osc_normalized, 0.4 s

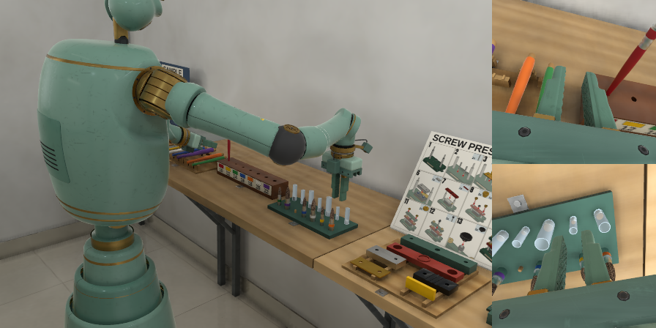R 516 -419 89, 0 0 -100, 1 -100 0, 17. L 471 164 106, 93 1 -37, 1 -100 0, 20. Base. Camera -523 -1304 647, 58 74 -33, 79 -62 1

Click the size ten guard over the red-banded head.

[0.000, 0.003, -0.221, 0.000, 0.000, 0.000, 0.68, 0.000, 0.000, 0.000, 0.000, 0.000, 0.000, 0.63, 0.000, 0.000, 0.000]
